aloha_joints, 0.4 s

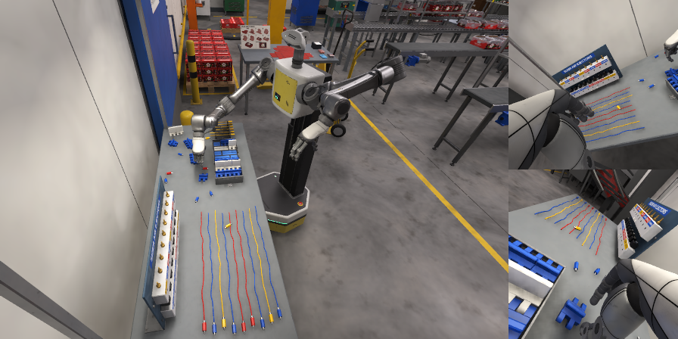R joints 54 11 -40 76 49 -70 -9, 715 74 104, 1 -2 -100, 47 88 -1, 17, tips 15 28 134, 16 74 135, 7 47 80, -11 43 71. L joints 49 140 -54 132 114 -36 15, 404 540 403, 0 0 -100, -100 0 0, 104, tips 9 10 133, 25 -112 135, 6 -113 135, -11 -113 131. Torso joints 816. Base. Camera 1056 1142 1066, -41 -61 -68, -86 51 5
[0.849, 2.447, -0.939, 2.307, 1.983, -0.626, 0.268, 1.00, 0.009, 0.010, 0.133, 0.025, -0.112, 0.135, 0.006, -0.113, 0.135, -0.011, -0.113, 0.131, 0.946, 0.188, -0.698, 1.328, 0.859, -1.228, -0.157, 0.16, 0.015, 0.028, 0.134, 0.016, 0.074, 0.135, 0.007, 0.047, 0.080, -0.011, 0.043, 0.071, 0.816, 0.000, 0.000, 0.000]

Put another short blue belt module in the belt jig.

[0.848, 2.447, -0.940, 2.310, 1.981, -0.622, 0.270, 1.00, 0.009, 0.010, 0.133, 0.025, -0.112, 0.135, 0.006, -0.113, 0.135, -0.011, -0.113, 0.131, 0.969, 0.108, -0.741, 1.133, 0.867, -1.090, -0.206, 0.16, 0.015, 0.028, 0.134, 0.016, 0.074, 0.135, 0.006, 0.047, 0.080, -0.011, 0.044, 0.071, 0.818, 0.000, 0.000, 0.000]
